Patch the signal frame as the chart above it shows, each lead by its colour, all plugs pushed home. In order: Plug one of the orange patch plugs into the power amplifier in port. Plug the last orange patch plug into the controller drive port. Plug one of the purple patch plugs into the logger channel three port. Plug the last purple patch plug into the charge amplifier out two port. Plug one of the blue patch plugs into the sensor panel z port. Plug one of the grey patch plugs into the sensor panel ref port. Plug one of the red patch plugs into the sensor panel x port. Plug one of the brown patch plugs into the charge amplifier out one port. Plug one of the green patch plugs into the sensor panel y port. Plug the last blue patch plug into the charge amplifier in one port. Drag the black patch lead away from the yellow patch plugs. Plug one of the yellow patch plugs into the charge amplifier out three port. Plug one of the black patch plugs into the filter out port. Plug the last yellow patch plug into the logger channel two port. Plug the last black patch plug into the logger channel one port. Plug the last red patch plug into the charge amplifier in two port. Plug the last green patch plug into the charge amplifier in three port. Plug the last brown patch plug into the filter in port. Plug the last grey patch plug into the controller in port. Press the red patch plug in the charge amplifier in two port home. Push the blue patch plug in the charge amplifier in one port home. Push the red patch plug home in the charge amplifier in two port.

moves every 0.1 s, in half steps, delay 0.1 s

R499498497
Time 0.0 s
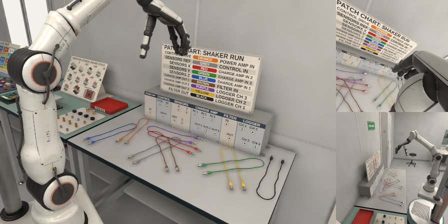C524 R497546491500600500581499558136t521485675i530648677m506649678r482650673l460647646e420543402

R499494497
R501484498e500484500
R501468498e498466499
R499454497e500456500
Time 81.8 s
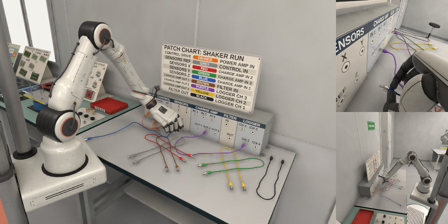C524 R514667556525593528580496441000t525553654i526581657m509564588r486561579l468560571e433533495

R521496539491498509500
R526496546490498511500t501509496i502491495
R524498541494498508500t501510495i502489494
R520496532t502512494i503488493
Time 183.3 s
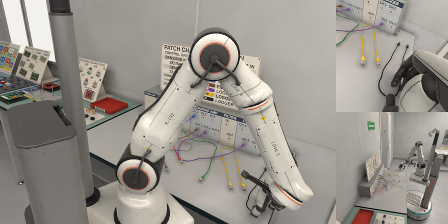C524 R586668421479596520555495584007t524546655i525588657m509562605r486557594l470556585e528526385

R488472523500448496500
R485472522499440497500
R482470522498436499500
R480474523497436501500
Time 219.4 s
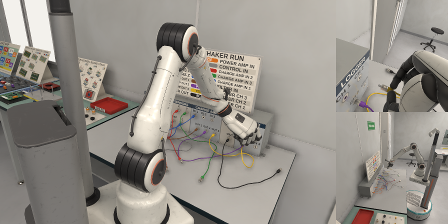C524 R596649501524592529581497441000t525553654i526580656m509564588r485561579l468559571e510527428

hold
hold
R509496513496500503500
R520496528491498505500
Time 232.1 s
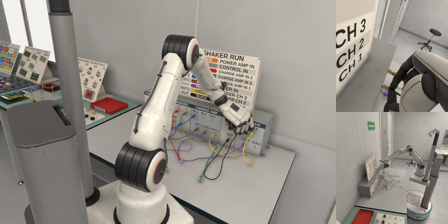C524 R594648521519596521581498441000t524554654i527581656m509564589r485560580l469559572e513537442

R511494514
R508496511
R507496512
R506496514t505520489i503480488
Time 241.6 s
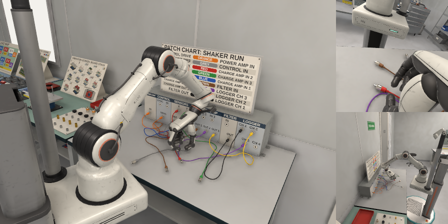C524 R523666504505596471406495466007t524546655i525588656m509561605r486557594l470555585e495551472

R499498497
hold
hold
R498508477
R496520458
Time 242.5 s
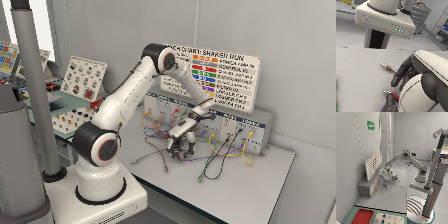C524 R522673493505596471406495467007t524546655i525588656m509561605r486557594l470555585e496548468

R498522490
R500518496
R498512499
R498506499
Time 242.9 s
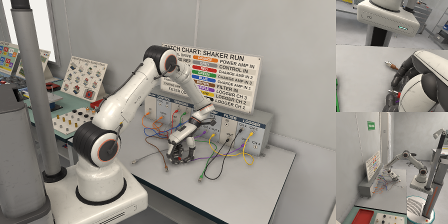C524 R522677492505596471406495467007t525547654i525588656m509561605r486557594l470555585e497550469

hold
hold
R496500504
R493496514
R491496518
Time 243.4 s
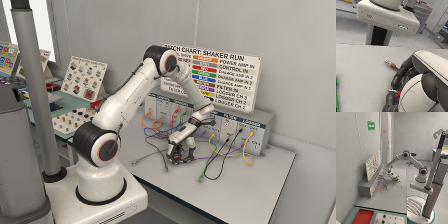C524 R522677493505596471406495467006t525547654i525588656m509561605r486557594l470555585e496550470

R491498518
R492500516
R495498515
R496498509
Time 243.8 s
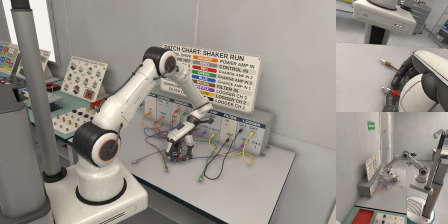C524 R520677498505596471406495467007t525546655i525588656m509561605r486557594l470555585e496552472

R497498501502500501500
hold
hold
R499500497t500501500
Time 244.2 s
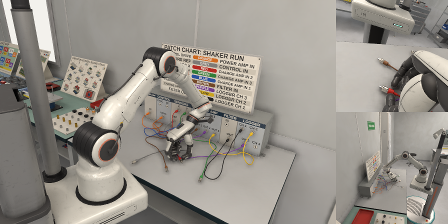C524 R520677498505596472406495467007t525546655i525588656m509561605r486557594l470555585e496552472

R499502497t500505498i501495498m500500498r500500498l500501498
Rt500505500i501495500m500501501r500499500l500501500
Rr500500501
Ri500497501r500500501l500500501
Rt499502500i500495500
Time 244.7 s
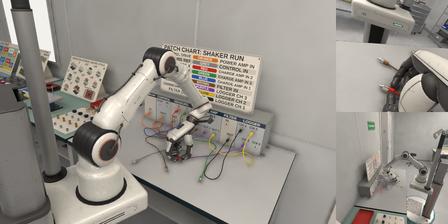C524 R520677498505596472406495467001t525550654i526583656m509562605r486557593l470556584e496552472

Rt499503500
Rt500503498i501496498m500500499
Rt501510496i502490495m500500496r500500496l501500497
Rt502516492i503485491m500499495l501501496
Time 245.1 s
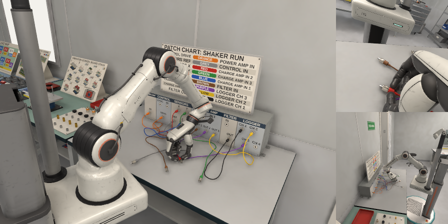C524 R520677498505596472406495467000t525551654i526581657m509562605r486557594l469556585e496552472

Rt502517492i503484491m500500495r500500496
Rt501515493i502486493m500500495r500500496l501501496
R501498498t501514494i502488494m500500496r500500496
R501492498i502487493m500500496r500501496l500501497
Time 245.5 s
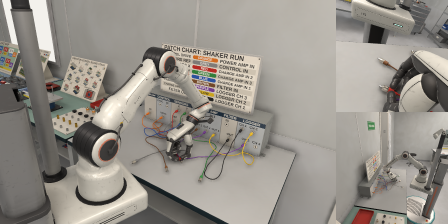C524 R520677498505596472406495466000t525552654i526579656m509562598r486557588l470557579e496552472

R498486499t502515493i503486492m500500496r500501496l500501497
R498480499500504500500t501512494i502488494m500500496r500501496l500501497
R497480501500520496500t501508497i502492497m500500496r500501496l500501497
R498482504500538491500t501507497i501493497m500500496r500501496l500501497
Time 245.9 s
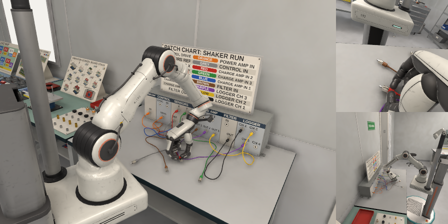C524 R520674499504596471405495469000t525552654i526579656m509562593r486558583l469558575e495549470

R496482507500552491500t501508496i502492496m500501497r499501497l500501497
R496478509502562492500t501510495i501490494m500502498r499502498
R496478509501566494500t501512494i502489493
R498476513499568497500t501514494i502487493m500501499r500502499
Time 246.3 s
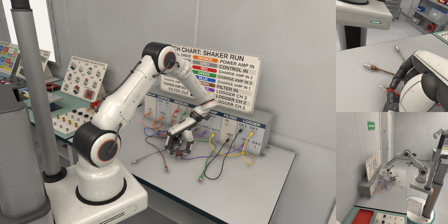C524 R518670501499595470401503510000t525552655i526579657m509563590r486560580l469560572e496544463

R500476513498566499500t502515493i503486492
R500474513498566499500t502517492i503484491
R501472516499566502500t502517491
R505472518500566504500
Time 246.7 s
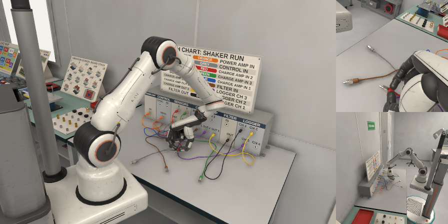C524 R517666504487595470415505552000t524553655i526579657m509564589r486561579l469560572e496540457

R509472518502566505500
R508470520502566505500
R510466521504566506500
R514464522504566504500
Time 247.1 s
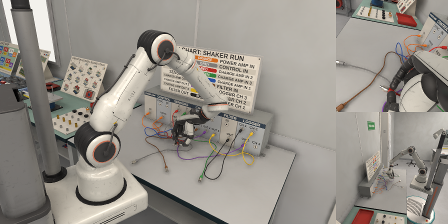C524 R518659510469593482456503590000t524553655i526579657m509564589r486561579l469560572e492532446

R518462522504564504500
R520462523505564503500
R523460525506564501500
R525458526507566499500
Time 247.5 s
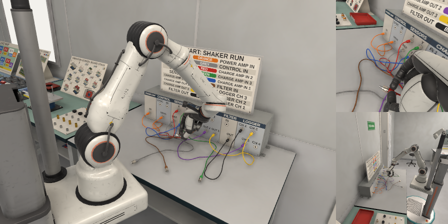C524 R522651517461592502504500600000t524553655i526579657m509564589r486561579l469560572e483525439

R526458524508566497500
R526462524506564496500
R527468522504566497500
R526478520503564499500
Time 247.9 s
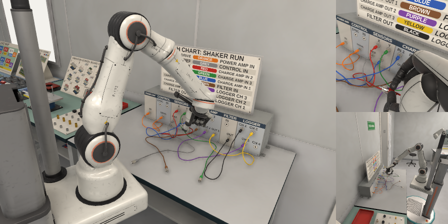C524 R528643523467592522546496588000t524553655i526579657m509564589r486561579l469560572e473521433

R522488513501564498500
R520494510499566502500
R514496507498566504500
R514496507500564504500
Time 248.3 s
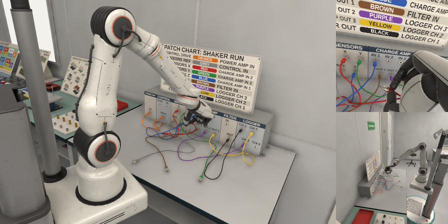C524 R534641528479591536583497555000t524553655i526579657m509564589r486561579l469560572e464518430

R512498508499562506500
R510498512498564508500
R505504516499564511500
R503508521498566513500
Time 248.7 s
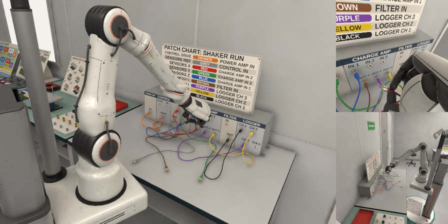C524 R538641530495590543600505503000t524553655i526579657m509564589r486561579l469560572e461518434

R499518529496564512500
R497526532496560509500
R498530530496554509500
R497528528495546506500
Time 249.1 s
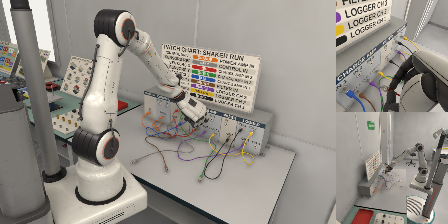C524 R540644535506591542591512461000t524553655i526579657m509564589r486561579l469560572e464521445

R498516517496526503500
hold
hold
R499498497t502513494i502488493
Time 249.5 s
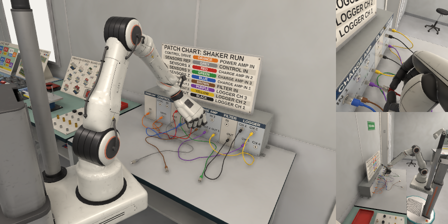C524 R540648539513592538580513441000t524553655i526579657m509564589r486561579l469560572e467526454

R502498501500498500500t502508496i502492495m500501499r499501499l500500499
R513496515496496503500t502507496i502493496m500500499
R524494532492496507500
R529496541490496506500l501500501
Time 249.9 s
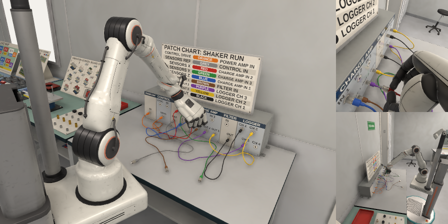C524 R541648540511592537581513442000t525553655i526579657m509565588r485561579l468560571e468527456

R530496539494496504500t501508496i501492495m500500501
R523496529t501510495i501490494r500500501
R515496519500500500500t501512495i501489494
R508496511t501514494i502487493
